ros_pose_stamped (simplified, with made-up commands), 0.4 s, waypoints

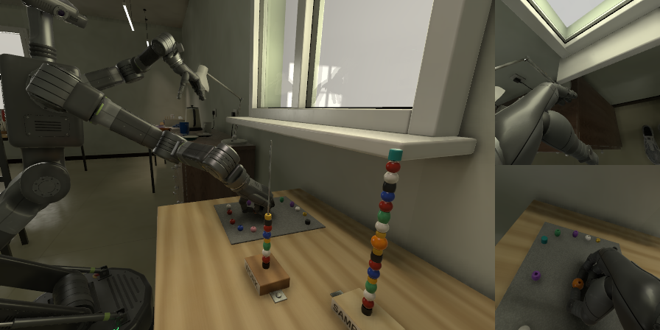R 434 -574 7, 18 25 -95, 81 -58 0, 6, tips 18 31 106, 18 61 108, 6 44 68, -10 40 61, -21 40 55. L 497 -86 362, 0 0 -100, -100 0 0, 96, tips 15 12 123, 21 -106 124, 4 -106 125, -13 -107 122, -28 -104 102. Camera -2 -1010 315, 65 72 -25, 74 -67 2
right_pose: {position: {x: 0.4342, y: -0.5744, z: 0.0072}, orientation: {x: -0.879, y: -0.450, z: -0.140, w: 0.073}}
right_gripper: {position: 0.0062}
right_thumb: {thumb_x: 0.0179, thumb_y: 0.0310, thumb_z: 0.1065}
right_index: {index_x: 0.0180, index_y: 0.0605, index_z: 0.1081}
right_middle: {middle_x: 0.0065, middle_y: 0.0437, middle_z: 0.0684}
right_ring: {ring_x: -0.0100, ring_y: 0.0400, ring_z: 0.0608}
right_little: {little_x: -0.0214, little_y: 0.0396, little_z: 0.0549}
left_pose: {position: {x: 0.4967, y: -0.0861, z: 0.3623}, orientation: {x: 0.707, y: -0.707, z: -0.001, w: 0.000}}
left_gripper: {position: 0.0960}
left_thumb: {thumb_x: 0.0151, thumb_y: 0.0120, thumb_z: 0.1231}
left_index: {index_x: 0.0211, index_y: -0.1057, index_z: 0.1242}
left_middle: {middle_x: 0.0040, middle_y: -0.1062, middle_z: 0.1253}
left_ring: {ring_x: -0.0125, ring_y: -0.1069, ring_z: 0.1216}
left_little: {little_x: -0.0281, little_y: -0.1044, little_z: 0.1022}

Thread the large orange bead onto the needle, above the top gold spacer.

right_pose: {position: {x: 0.4180, y: -0.6036, z: 0.0717}, orientation: {x: -0.879, y: -0.448, z: -0.144, w: 0.073}}
right_gripper: {position: 0.0029}
right_thumb: {thumb_x: 0.0183, thumb_y: 0.0327, thumb_z: 0.1054}
right_index: {index_x: 0.0184, index_y: 0.0565, index_z: 0.1060}
right_middle: {middle_x: 0.0065, middle_y: 0.0437, middle_z: 0.0669}
right_ring: {ring_x: -0.0100, ring_y: 0.0410, ring_z: 0.0599}
right_little: {little_x: -0.0212, little_y: 0.0405, little_z: 0.0539}
left_pose: {position: {x: 0.4963, y: -0.0859, z: 0.3627}, orientation: {x: 0.707, y: -0.707, z: -0.001, w: 0.000}}
